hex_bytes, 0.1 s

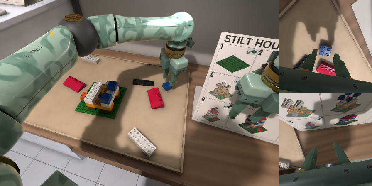R 281 309 195, 0 100 -1, 97 0 -24, 43. L 123 382 419, 0 100 -1, 41 -1 -91, 43. Base. Head 27 48. Camera 440, 0 74 67, 100 0 0

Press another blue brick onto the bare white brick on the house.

8008008008008008009B38008008008008008009B3800800800800800
